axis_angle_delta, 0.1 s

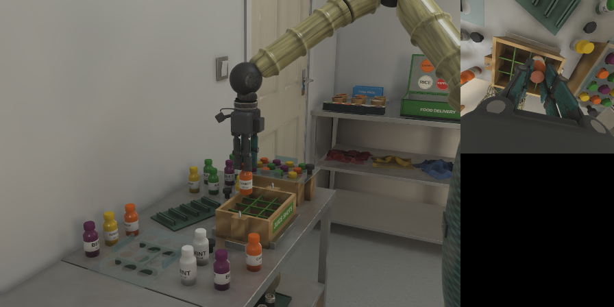R 680 -283 1000, 0 0 -100, -14 -99 0, 23. Base. Camera 316 845 1399, 33 -90 -30, -94 -34 -1

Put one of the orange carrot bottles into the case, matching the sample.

position: -0.1 0.1 -1.6; rotation: 0.58 -0.51 -0.64 0.1; gripper: 1.9
base: 0.0 0.0 0.0
